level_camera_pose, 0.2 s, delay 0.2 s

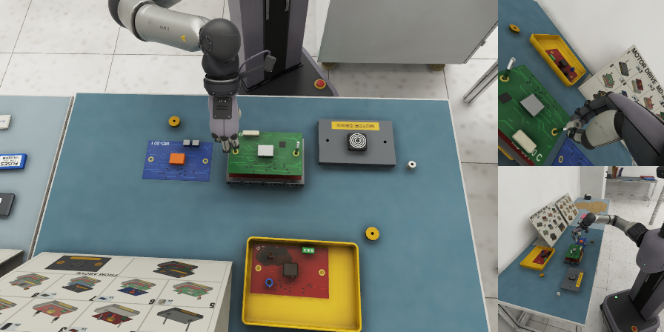R -62 645 310, 0 100 0, -5 0 -100, 7, tips 13 28 104, 20 48 105, 5 48 105, -8 36 47. Base. Camera 775, -4 93 36, 100 5 0
R484661328500600500495500400007t500500500i500500500m500500500r500500500 B500500500

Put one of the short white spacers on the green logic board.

R485664328500600500495500400000t502513496i498492497m500494497
